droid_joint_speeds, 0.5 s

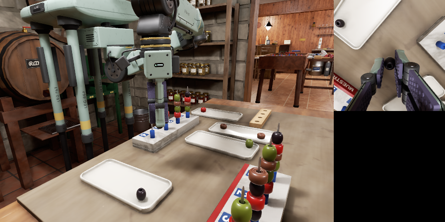R joints -13 111 85 89 69 95 58, 666 -303 139, 1 0 -100, -69 72 -1, 16. Torso joints 607. Base. Camera 942 -661 291, -55 78 -29, 82 57 -3

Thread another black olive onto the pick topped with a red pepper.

[-0.59, 0.12, -0.41, 0.51, -0.26, 0.12, -0.07, 0.89, 0.000, 0.000, 0.000, 0.000]
